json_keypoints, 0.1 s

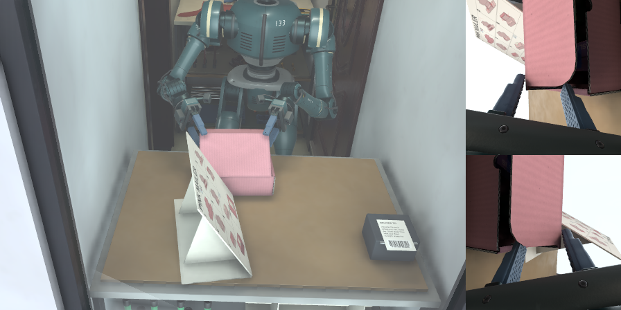R 649 -159 945, 74 54 -41, 29 29 91, 51. L 615 56 944, 87 -31 -40, -35 19 -92, 51. Base. Camera 1918 48 1769, -82 -7 -57, -11 99 4
{"right": {"points": [560.7, -223.8, 993.4, 639.2, -169.8, 912.4, 659.6, -148.9, 976.9]}, "left": {"points": [511.1, 92.3, 991.7, 602.5, 62.2, 911.8, 627.4, 48.9, 976.5]}, "base": [0.0, 0.0, 0.000]}

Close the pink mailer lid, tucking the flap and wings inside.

{"right": {"points": [575.6, -222.7, 988.4, 655.1, -167.6, 909.1, 674.2, -147.1, 973.9]}, "left": {"points": [524.1, 95.6, 982.9, 616.9, 66.9, 903.5, 641.1, 51.7, 971.4]}, "base": [0.2, 0.0, 0.000]}
